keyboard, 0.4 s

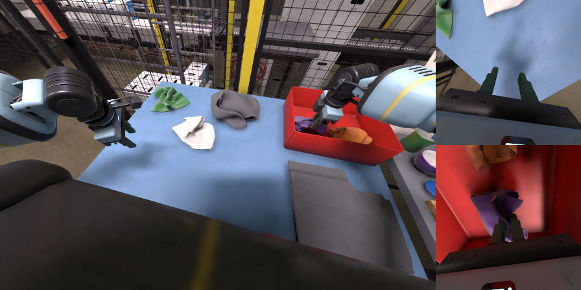R 390 430 414, 2 99 12, -24 12 -96, 13. L -284 372 296, -1 97 24, 24 24 -94, 44. Base. Head 14 54. Camera 499, 0 81 58, 100 0 0

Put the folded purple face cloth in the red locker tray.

R> a3 f19 s12 k6 j1 x5
